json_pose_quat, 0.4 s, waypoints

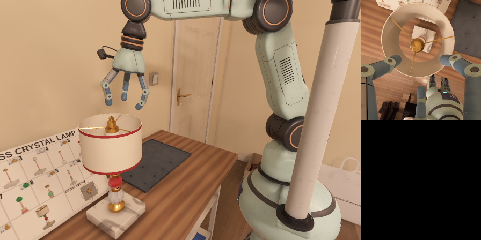R 438 322 447, 13 9 -99, -24 -96 -12, 75, tips 0 -46 146, 40 22 147, -39 23 147. Base. Camera 13 726 612, 46 -81 -35, -86 -51 7
{"arm": {"position": [0.438, 0.322, 0.447], "rotation": [0.055, -0.989, 0.126, -0.058], "gripper": 0.075, "thumb": [0.000, -0.046, 0.146], "index": [0.040, 0.022, 0.147], "middle": [-0.039, 0.023, 0.147]}, "base": [0.000, 0.000, 0.000]}

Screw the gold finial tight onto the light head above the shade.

{"arm": {"position": [0.364, 0.268, 0.456], "rotation": [0.136, -0.972, 0.124, -0.147], "gripper": 0.079, "thumb": [0.000, -0.047, 0.146], "index": [0.041, 0.024, 0.147], "middle": [-0.041, 0.024, 0.147]}}
